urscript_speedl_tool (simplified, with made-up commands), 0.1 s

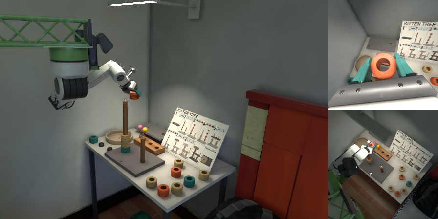R -170 385 1484, 35 64 68, 89 0 -46, 60. Base. Camera 1541, 1 31 95, 100 -4 0

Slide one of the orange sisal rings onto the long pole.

speedl(in_tool([-0.082, -0.127, -0.051, -0.15, -0.01, 0.14]), a=5)
rq_move(117)
set_base([0.000, 0.000, 0.00])
